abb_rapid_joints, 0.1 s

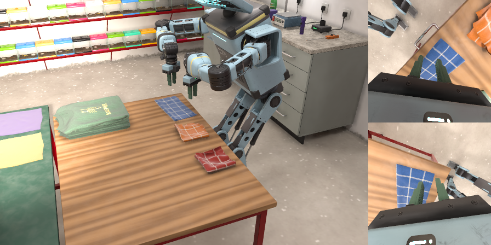R joints 109 36 -95 120 80 -85 -37, 403 -121 875, 1 0 -100, -85 -53 -1, 30. L joints 106 32 -93 126 79 -89 37, 359 95 878, 0 0 -100, 85 53 0, 32. Torso joints 418. Base. Camera 996 1660 1693, -30 -81 -50, -93 36 -2
T_ROB_R: MoveAbsJ [108.7,35.8,-95.2,120.2,80.3,-85.0,-36.7], vmax, fine, tool0;
T_ROB_R: g_MoveTo 29.9;
T_ROB_L: MoveAbsJ [105.9,31.9,-92.9,126.2,78.8,-88.7,36.7], vmax, fine, tool0;
T_ROB_L: g_MoveTo 32.1;
Set_torso [418.4];
Set_base [0.0,0.0,0.0];

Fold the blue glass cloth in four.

T_ROB_R: MoveAbsJ [109.1,35.3,-95.1,118.0,80.9,-84.8,-45.4], vmax, fine, tool0;
T_ROB_R: g_MoveTo 31.4;
T_ROB_L: MoveAbsJ [105.4,29.3,-92.1,124.1,78.9,-89.4,44.0], vmax, fine, tool0;
T_ROB_L: g_MoveTo 33.1;
Set_base [0.0,0.2,0.0];
